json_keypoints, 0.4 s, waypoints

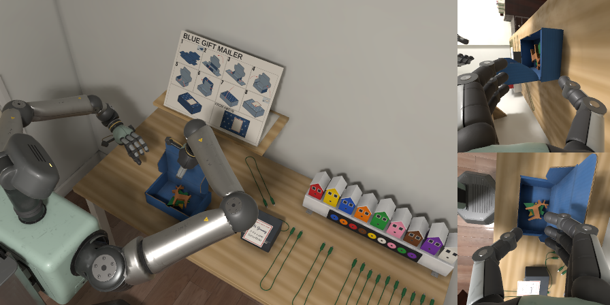R 528 -116 1059, 5 37 -93, 97 19 13, 34, tips 0 -27 145, 23 24 147, 0 25 147, -23 25 147. L 579 141 909, -24 -90 -37, 9 36 -93, 79, tips 0 49 145, 23 -47 147, 0 -48 147, -23 -48 146. Base. Camera -225 -721 2243, 57 32 -75, 52 -85 3
{"right": {"points": [521.7, -160.4, 1170.6, 502.1, -121.4, 1055.7, 554.4, -111.2, 1062.7], "thumb": [0.0, -26.8, 145.1], "index": [23.0, 24.3, 146.9], "middle": [0.0, 24.7, 146.6], "ring": [-23.0, 24.6, 146.8]}, "left": {"points": [607.5, 248.3, 954.1, 583.5, 158.7, 863.4, 574.5, 122.8, 955.0], "thumb": [0.0, 48.8, 145.3], "index": [23.0, -47.3, 146.9], "middle": [0.0, -47.7, 146.9], "ring": [-23.0, -47.8, 146.5]}, "base": [0.0, 0.0, 0.000]}

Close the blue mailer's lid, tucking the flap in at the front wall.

{"right": {"points": [579.4, -93.7, 1184.7, 561.7, -41.9, 1075.1, 610.5, -38.8, 1079.7], "thumb": [0.0, -24.3, 144.7], "index": [23.0, 22.6, 146.2], "middle": [0.0, 22.1, 145.9], "ring": [-23.0, 22.5, 146.7]}, "left": {"points": [673.1, 212.9, 905.5, 643.6, 99.8, 848.8, 657.9, 90.6, 946.5], "thumb": [0.0, 49.5, 145.3], "index": [23.0, -47.4, 146.9], "middle": [0.0, -47.2, 146.9], "ring": [-23.0, -48.1, 146.4]}, "base": [0.1, -0.1, 0.000]}
